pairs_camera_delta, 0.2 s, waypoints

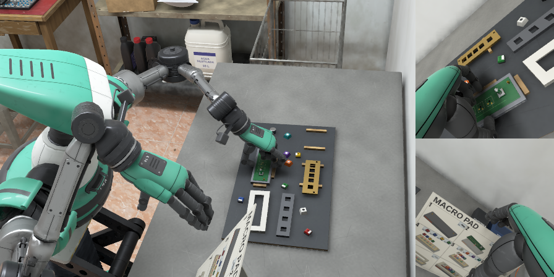R -58 121 933, 10 75 65, 97 9 -25, 96, tips 15 -12 123, 21 106 124, 4 106 125, -13 107 122, -28 104 102. L 155 80 1519, 10 77 63, -97 -6 23, 29, tips 16 -16 107, 16 -77 108, 6 -44 69, -10 -40 61, -21 -39 55. Base. Camera 1077, -10 -76 -65

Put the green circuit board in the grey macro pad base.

R: position x=+1 y=+0 z=+0 rotation rx=-0.1 ry=-0.1 rz=+0.0 | L: position x=-3 y=-23 z=-19 rotation rx=+0.8 ry=-0.5 rz=-0.2 grip=+1 thumb thumb_x=+0 thumb_y=+0 thumb_z=+0 index index_x=+0 index_y=-1 index_z=+0 middle middle_x=+0 middle_y=+1 middle_z=+3 ring ring_x=+0 ring_y=+0 ring_z=+3 little little_x=+1 little_y=+1 little_z=+2 | base forward=+0 left=+0 turn_left=+0.0
